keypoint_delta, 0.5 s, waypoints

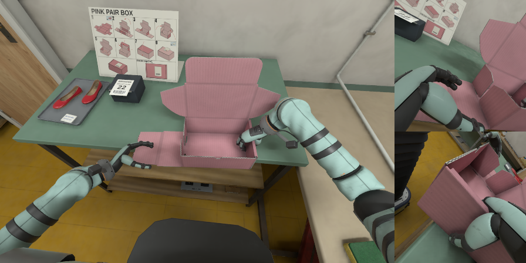R 179 538 313, 10 100 0, -99 10 4, 5, tips 12 31 104, 18 48 104, 4 49 104. L -160 493 261, 96 29 7, 10 -10 -99, 72, tips 13 3 104, 18 -81 105, 3 -82 105. Base. Head 6 50. Camera 1407, -1 81 59, 100 1 0

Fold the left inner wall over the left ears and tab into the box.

R501506500495499499505499499t502510496i499495499m500499500 L453577438509481530490497515t500500500i500500500m500500500 B500500500
